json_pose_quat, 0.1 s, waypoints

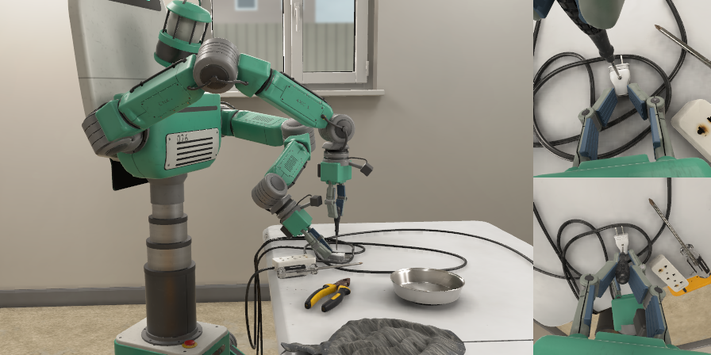R 583 -91 863, 0 1 -100, -23 -97 -1, 16. L 559 -97 759, 68 14 -72, 20 -98 0, 17. Base. Camera 1001 -1444 1168, -41 90 -15, 91 41 -1
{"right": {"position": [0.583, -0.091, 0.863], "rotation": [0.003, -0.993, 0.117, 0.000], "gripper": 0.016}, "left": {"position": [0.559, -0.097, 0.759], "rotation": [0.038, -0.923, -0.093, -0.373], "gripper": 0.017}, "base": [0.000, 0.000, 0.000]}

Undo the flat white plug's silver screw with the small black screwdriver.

{"right": {"position": [0.584, -0.090, 0.863], "rotation": [-0.001, -0.842, 0.539, 0.001], "gripper": 0.008}, "left": {"position": [0.559, -0.096, 0.758], "rotation": [0.036, -0.922, -0.089, -0.374], "gripper": 0.010}, "base": [0.001, 0.000, 0.000]}
